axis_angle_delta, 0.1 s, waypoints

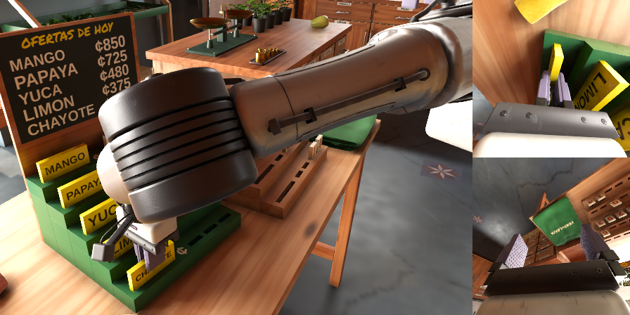R 359 -269 429, 0 0 -100, 0 100 0, 94. L 324 534 71, 0 0 -100, 97 24 0, 9. Camera -179 747 573, 68 -54 -49, -62 -78 1

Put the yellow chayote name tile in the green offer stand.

right position: 0.0 0.0 0.0
left position: 0.0 0.0 0.1; rotation: 0.58 -0.81 0.08 0.5; gripper: 2.1
